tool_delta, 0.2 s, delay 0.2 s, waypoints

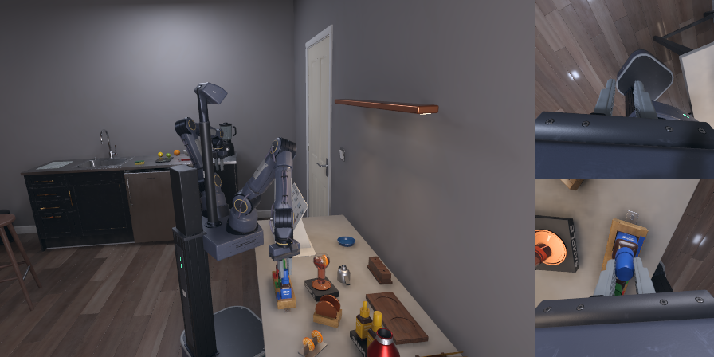R 41 676 1116, 0 100 0, -90 0 -44, 23. L -332 479 2080, 1 100 0, 91 -1 -41, 25. Base. Camera 808, -1 26 97, 100 4 0

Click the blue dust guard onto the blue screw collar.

R499501512500500499478 L500500500501500501500 B500500500
